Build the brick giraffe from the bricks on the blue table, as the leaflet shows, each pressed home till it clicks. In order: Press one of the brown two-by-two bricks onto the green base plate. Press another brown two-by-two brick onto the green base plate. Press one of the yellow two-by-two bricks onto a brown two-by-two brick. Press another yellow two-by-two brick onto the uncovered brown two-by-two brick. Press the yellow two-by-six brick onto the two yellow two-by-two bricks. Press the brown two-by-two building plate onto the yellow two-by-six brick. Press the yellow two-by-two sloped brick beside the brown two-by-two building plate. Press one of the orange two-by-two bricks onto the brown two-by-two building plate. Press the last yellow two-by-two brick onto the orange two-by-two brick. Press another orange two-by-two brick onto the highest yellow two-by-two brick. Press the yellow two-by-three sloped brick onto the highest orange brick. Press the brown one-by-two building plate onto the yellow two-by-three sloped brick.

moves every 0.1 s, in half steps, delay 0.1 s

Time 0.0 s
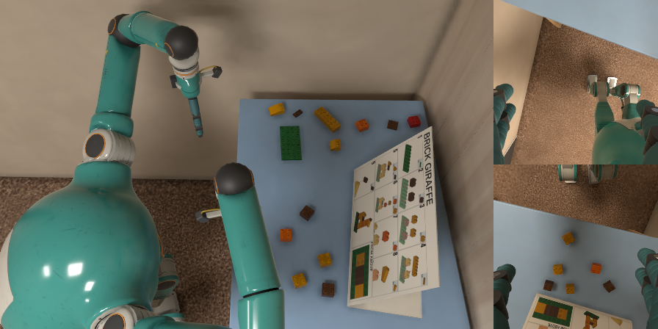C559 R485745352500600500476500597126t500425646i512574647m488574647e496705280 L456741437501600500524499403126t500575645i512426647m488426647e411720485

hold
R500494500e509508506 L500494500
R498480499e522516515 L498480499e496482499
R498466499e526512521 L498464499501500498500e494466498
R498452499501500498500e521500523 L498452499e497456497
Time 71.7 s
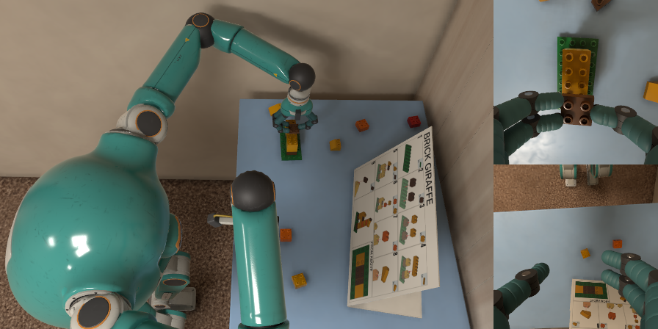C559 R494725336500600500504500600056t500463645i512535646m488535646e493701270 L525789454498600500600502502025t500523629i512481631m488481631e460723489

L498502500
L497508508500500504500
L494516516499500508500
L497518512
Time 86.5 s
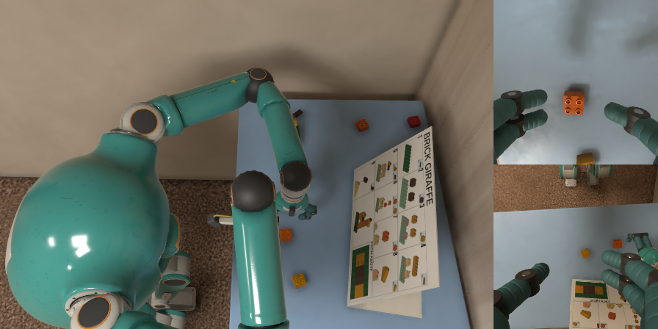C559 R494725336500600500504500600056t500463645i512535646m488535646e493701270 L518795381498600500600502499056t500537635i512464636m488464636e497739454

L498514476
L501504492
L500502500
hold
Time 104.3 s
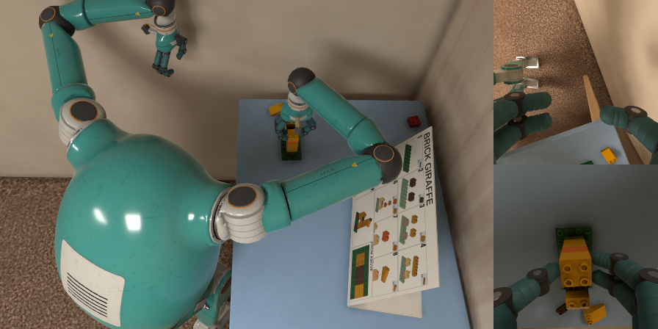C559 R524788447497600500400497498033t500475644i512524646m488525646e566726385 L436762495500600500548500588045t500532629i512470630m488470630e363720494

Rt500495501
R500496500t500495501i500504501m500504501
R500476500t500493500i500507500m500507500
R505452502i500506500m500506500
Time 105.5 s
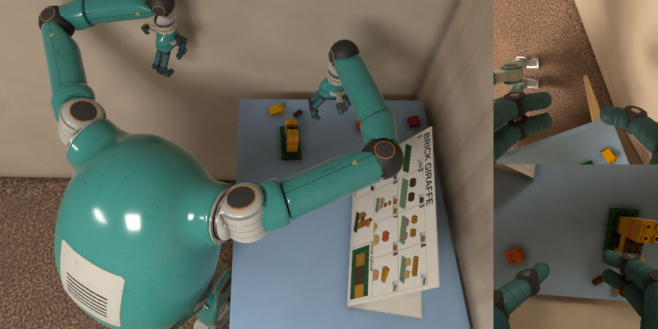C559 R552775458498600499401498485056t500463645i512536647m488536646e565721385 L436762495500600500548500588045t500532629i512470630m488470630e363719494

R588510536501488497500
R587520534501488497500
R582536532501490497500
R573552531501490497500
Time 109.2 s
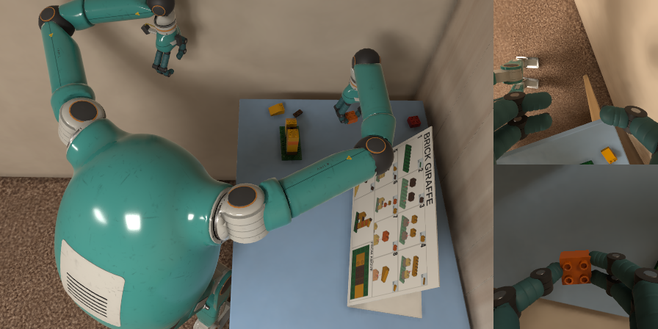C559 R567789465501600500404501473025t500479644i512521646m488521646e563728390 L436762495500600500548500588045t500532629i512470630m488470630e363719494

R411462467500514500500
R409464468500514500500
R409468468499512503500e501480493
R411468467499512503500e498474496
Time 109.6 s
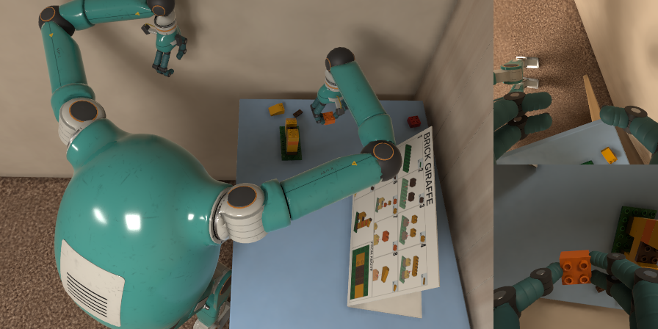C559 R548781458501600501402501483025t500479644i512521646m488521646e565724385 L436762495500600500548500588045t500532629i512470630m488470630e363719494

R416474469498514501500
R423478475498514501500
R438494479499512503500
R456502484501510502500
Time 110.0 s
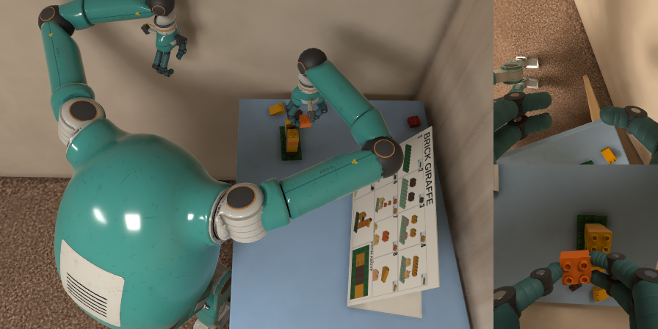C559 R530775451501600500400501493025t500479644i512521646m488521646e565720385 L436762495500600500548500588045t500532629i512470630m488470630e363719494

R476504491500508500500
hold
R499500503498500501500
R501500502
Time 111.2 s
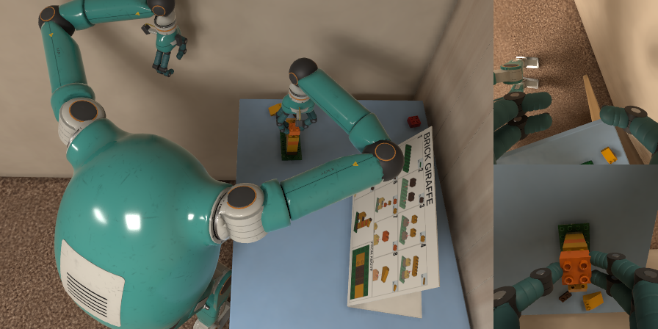C559 R524779447497600500400497499025t500479644i512521646m488521646e565722384 L436762495500600500548500588045t500532629i512470630m488470630e363719494

hold
hold
R498502501
R498504501
hold
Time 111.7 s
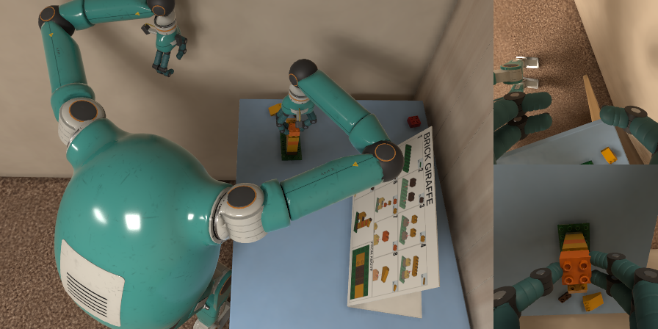C559 R524780447497600501400497499025t500479644i512521646m488521646e565722384 L436762495500600500548500588045t500532629i512470630m488470630e363719494

R500502500
hold
hold
R500504500
R500510500
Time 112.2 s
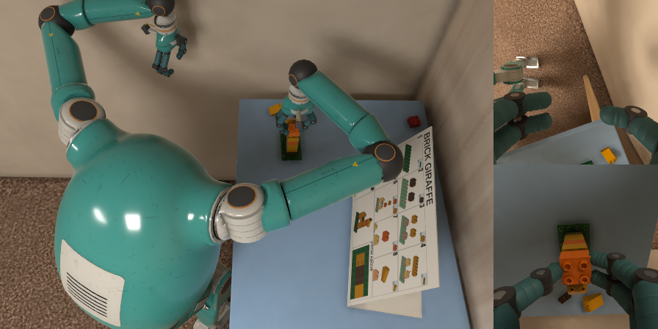C559 R524781447497600501400497499025t500479644i512521646m488521646e565723384 L436762495500600500548500588045t500532629i512470630m488470630e363719494

R500514500
R500514500
R500518500
R500522500
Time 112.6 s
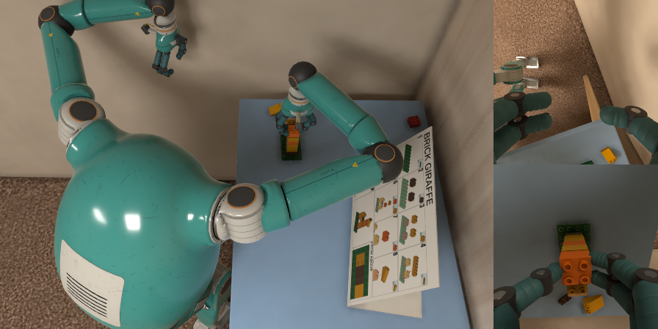C559 R524782447497600501400497499025t500479644i512521646m488521646e566724384 L436762495500600500548500588045t500532629i512470630m488470630e363719494

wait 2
R500512500t500515495i500487496m500488496
R500508500t500500501i500499500m500499500
R500506500t500499500i500501500m500501500
R500504500t500498500i500502500m500502500
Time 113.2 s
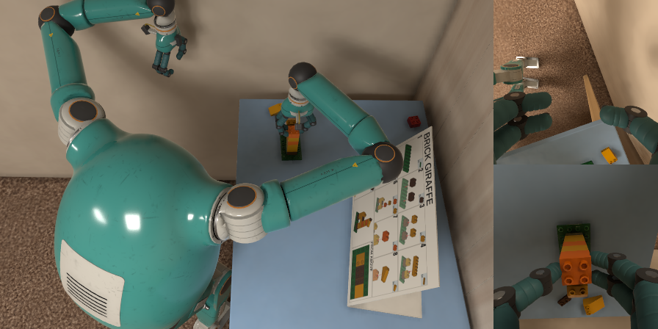C559 R524783447497600501400497499028t500477645i512522646m488522646e566724384 L436762495500600500548500588045t500532629i512470630m488470630e363719494

Rt500497499i500503500m500503500
Rt500493500i500507500m500506500
Rt500493500m500506500
hold
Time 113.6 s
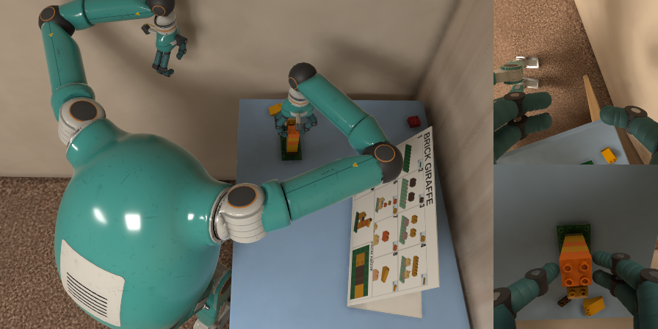C559 R524783447497600501400497499038t500472645i512527646m488527646e566724384 L436762495500600500548500588045t500532629i512470630m488470630e363719494

R500494500t500496500i500504500m500505500
R499472503t500493501i500507501m500507501
R498452510500498500500t500494501
R494464531500486500500i500504500m500504500
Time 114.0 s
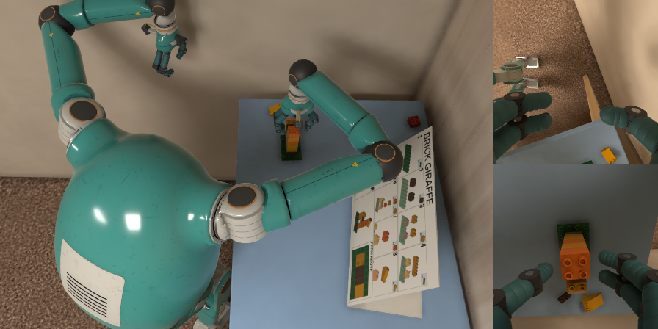C559 R524779448497600501400497499051t500465645i512533647m488534647e565723384 L436762495500600500548500588045t500532629i512470630m488470630e363719494

R490488552500470500500e479496551
R490506561499454498500e474504560
R489512564499440498500e474510555
R488514562502432499500e471512554
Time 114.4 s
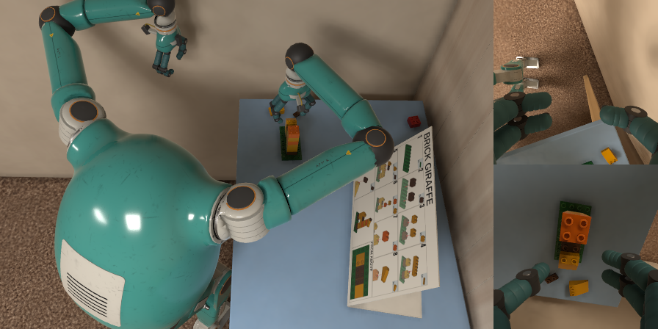C559 R522777459497600499404497472056t500463646i512536647m488536646e562722393 L436762495500600500548500588045t500532629i512470630m488470630e363720494

R488518562502432499500
R488520562501432497500
R489522559501432497500
R488524558502432499500
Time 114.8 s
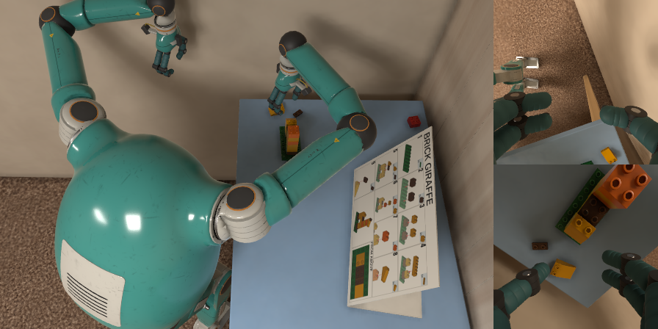C559 R519781473499600498430498428056t500463646i512536647m488536646e554725406 L436762495500600500548500588045t500532629i512470630m488470630e363720494

R489530555502432499500
R491536550502432499500
R494538540502432499500e471514528
R496538530504430498500e481512517
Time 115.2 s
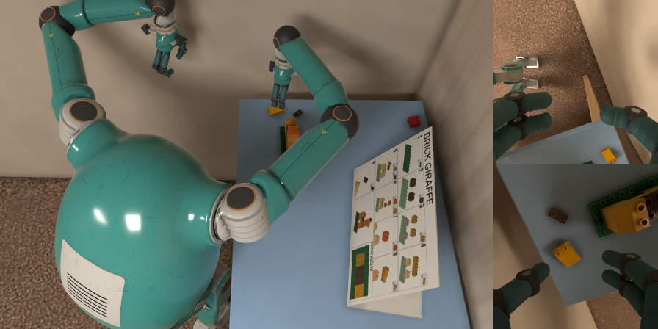C559 R517788484499600498474498403056t500463646i512536647m488536646e546730415 L436762495500600500548500588045t500532629i512470630m488470630e363720494

R496534521504434500500e488514512
R498532510503446501500
R500526504502462499500
R499518503500480500500
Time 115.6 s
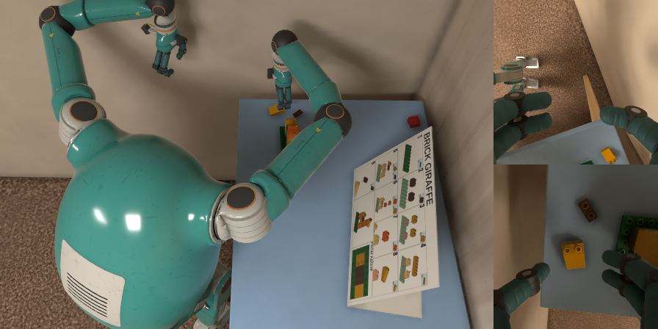C559 R517795488500600500519500402056t500463646i512536647m488536646e543733418 L436762495500600500548500588045t500532629i512470630m488470630e363720494

hold
hold
hold
R498516501t500505500i500495500m500495500
R496534502500502500500
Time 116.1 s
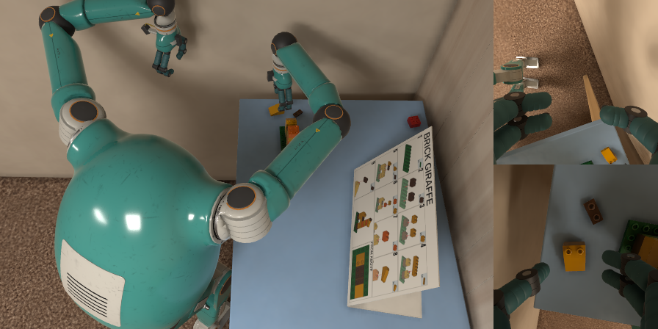C559 R516797488500600500524500403056t500463646i512536647m488536646e542734419 L436762495500600500548500588045t500532629i512470630m488470630e363720494

R496546502t500505500i500495500m500495500
R498546501t500505500i500495500m500495500
R500538500t500505500i500495500m500495500
R500526500t500505500i500495500m500495500
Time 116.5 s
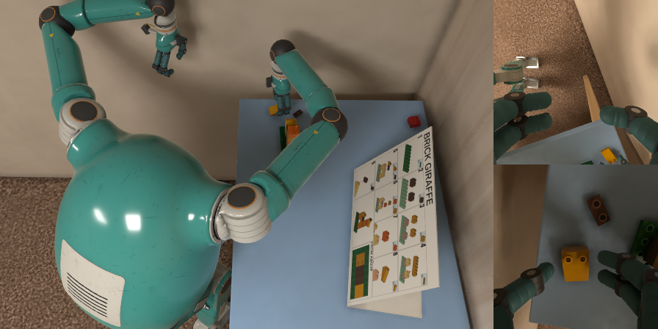C559 R516805489500600500524500403045t500469646i512531647m488531646e541739419 L436762495500600500548500588045t500532629i512470630m488470630e363720494

R500512500t500505500i500495500m500495500
R500504500t500505500i500495500m500495500
Rt500505500i500495500m500495500
Rt500505500i500495500m500495500
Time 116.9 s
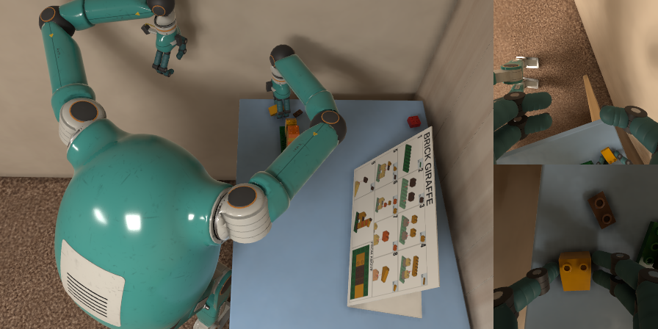C559 R516809489500600500524500403033t500475646i512525647m488525646e541741419 L436762495500600500548500588045t500532629i512470630m488470630e363720494

Rt500501500i500498500m500495500
Rt500507498i500495499m500496499
Rt500519492i500486495m500487495
Rt500530485i500478491m500479491
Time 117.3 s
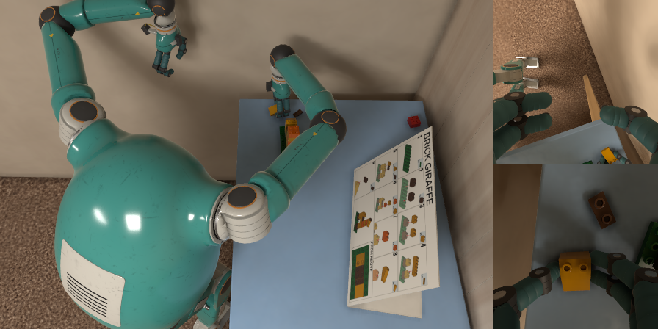C559 R516809489500600500524500403028t500477646i512522647m488522647e541741419 L436762495500600500548500588045t500532629i512470630m488470630e363720494

Rt500531484i500476490m500477490
Ri500475490m500476491
R500496500
R499472498
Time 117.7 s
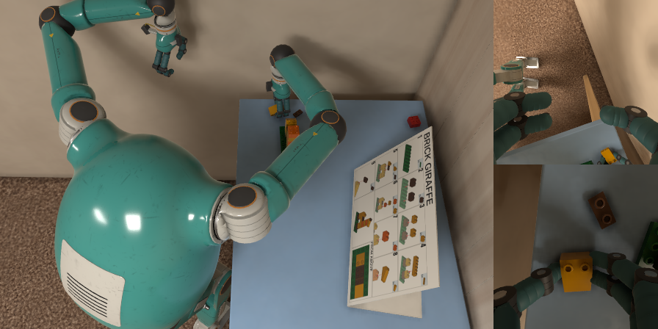C559 R516809489500600500524500403025t500479645i512522646m488522646e541741419 L436762495500600500548500588045t500532629i512470630m488470630e363720494

R501448497500502500500t500529486
R500448496500514500500
R501464493500530500500e507474497
R501472493500548500500
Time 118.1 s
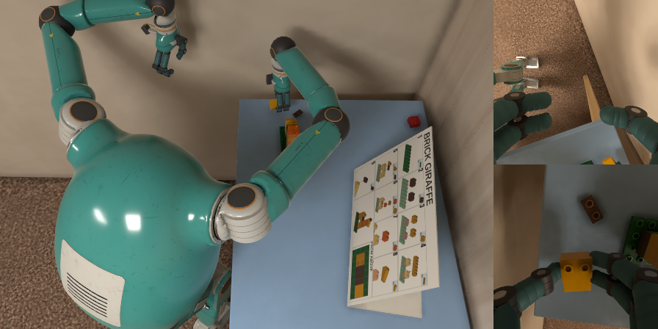C559 R516800488500600500516500401025t500479645i512522646m488522646e542737418 L436762495500600500548500588045t500532629i512470630m488470630e363720494

R502472490500562500500
R501474488500568500500
R503472488500568500500
R502472486500568500500
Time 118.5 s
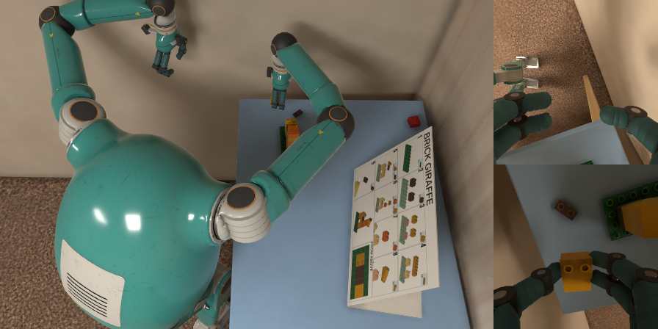C559 R516794486500600500470500405025t500479645i512522646m488522646e545733417 L436762495500600500548500588045t500532629i512470630m488470630e363720494

R503474483498568501500
R503478483498568501500e510482489
R503478483500568500500
R502478479500568500500
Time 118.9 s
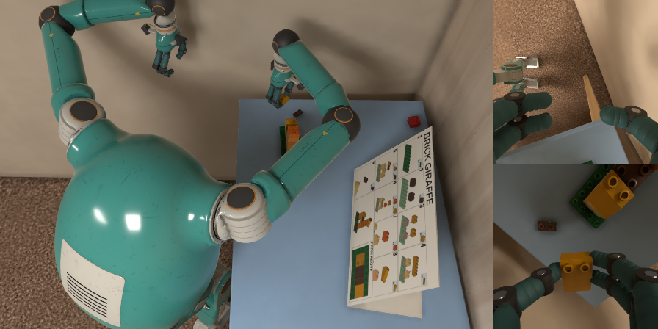C559 R517788482500600500427500431025t500479645i512522646m488522646e547730414 L436761495500600500548500588045t500532629i512470630m488470630e363720494

R503480477500568500500
R506480478500570500500
R506480478498570501500
R505484476498568501500e514486483
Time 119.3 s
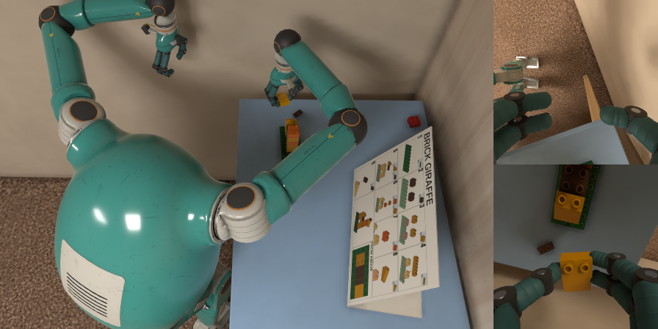C559 R518784477500600500403500477025t500479645i512522646m488522646e550728411 L436762495500600500548500588045t500532629i512470630m488470630e363719494

R505484476500568500500e514484483
R505484476500568500500e512488484
R505482476500568500500e513488481
R504486474500568500500e513490481
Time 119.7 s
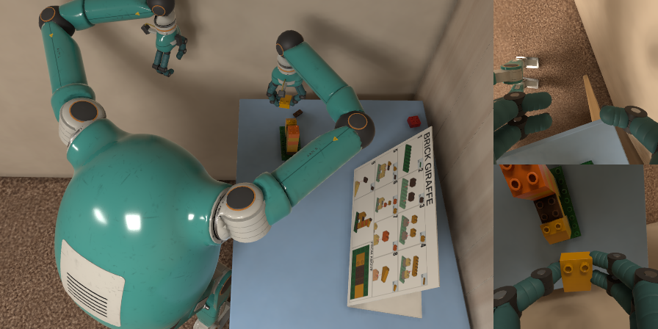C559 R519780472500600500404500528025t500479645i512522646m488522646e554725407 L436761495500600500548500588045t500532629i512470630m488470630e363720494

R506488473498570501500e514490478
R506486473500568500500
R505488472500568500500
R503488472500568500500
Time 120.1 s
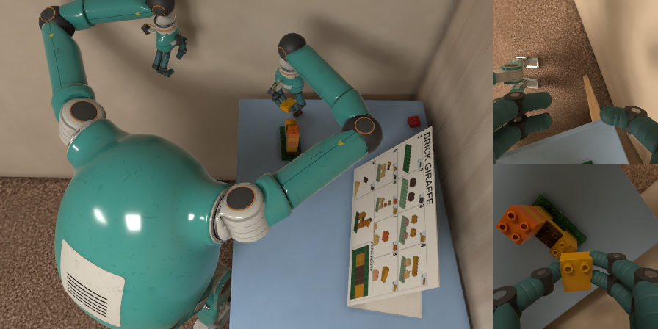C559 R520777466500600500430500572025t500479645i512522646m488522646e557723402 L436762495500600500548500588045t500532629i512470630m488470630e363720494

R504490474498568501500
R506488473498568501500m500475490
R506488473500568500500e510484478
R506488473500570500500
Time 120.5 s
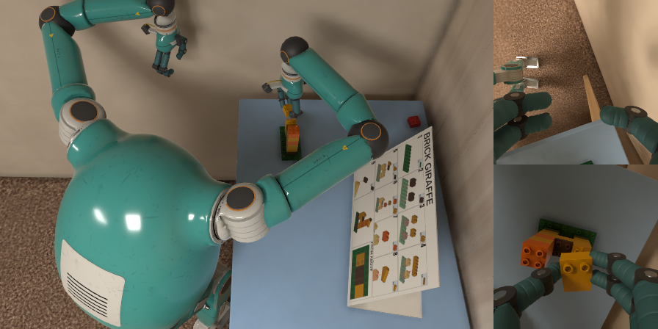C559 R521774460500600499475501597025t500479645i512522646m488522646e559721397 L436762495500600500548500588045t500532629i512470630m488470630e363720494

R506490473500568500500
R506490473500568500500
R505490476500568500500
R503492477500570500500
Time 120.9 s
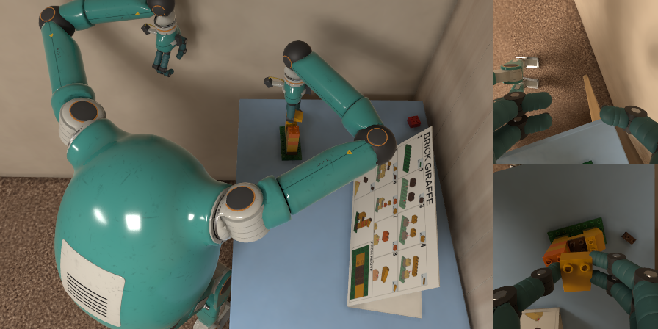C559 R522772454500600500526500596025t500479645i512522646m488522646e562719392 L436762495500600500548500588045t500532629i512470630m488470630e363720494

R504494479500568500500e506484480
R503494481500568500500
R503494483500568500500
R503498483500568500500
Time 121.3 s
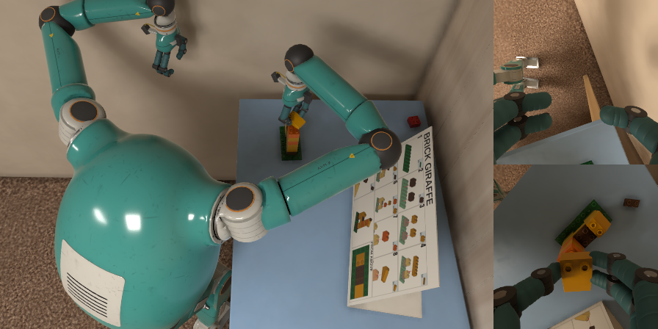C559 R523771450500600500571500571025t500479645i512522646m488522646e563716388 L436762495500600500548500588045t500532629i512470630m488470630e363720494

R503498483500570500500
R502500486500568500500
R503502488500566500500
R502504490500554500500
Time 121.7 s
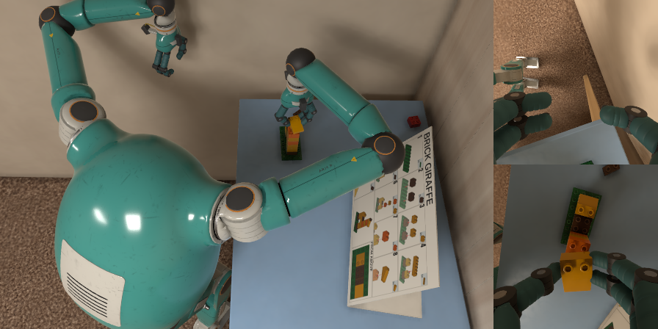C559 R524770446500600500596500527025t500479645i512522646m488522646e564715384 L436762495500600500548500588045t500532629i512470630m488470630e363720494

R501506493500538500500
R500506496500520500500
hold
R500500500
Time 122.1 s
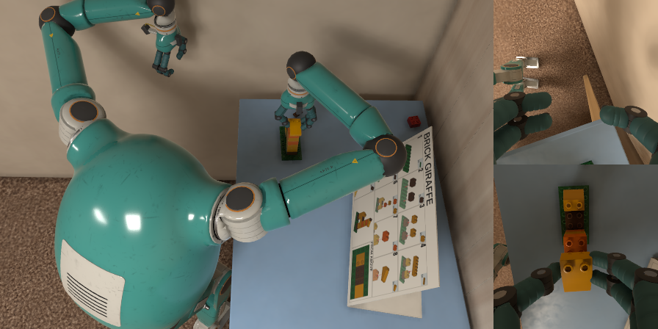C559 R524772445500600500600500503025t500479645i512522646m488522646e565715383 L436762495500600500548500588045t500532629i512470630m488470630e363720494

R500500500500500500500
R501502502
R500510511501500497500e496496511
R497520519500502496500
R496520515500502496500
R498516505
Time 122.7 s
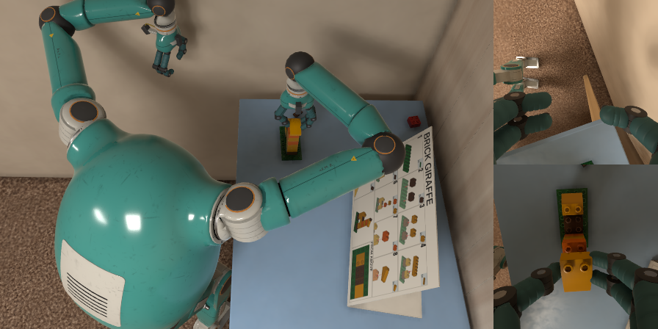C559 R524774447502600500600498502025t500479645i512522646m488522646e564715385 L436762495500600500548500588045t500532629i512470630m488470630e363720494

R500508500
hold
Rt500528487i500474489m500475489
hold
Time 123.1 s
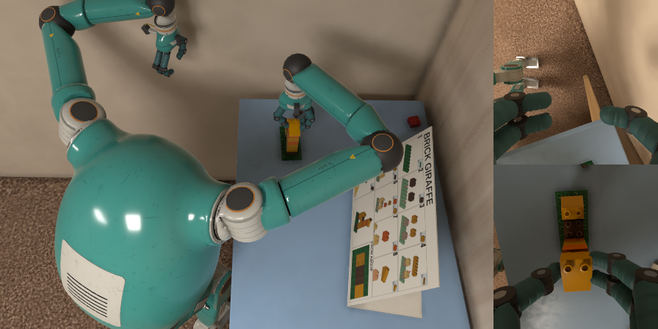C559 R524776448503600500600497502025t500479645i512522646m488522646e564716386 L436762495500600500548500588045t500532629i512470630m488470630e363720494

R500502500
R500506500
R500510500
R500510500
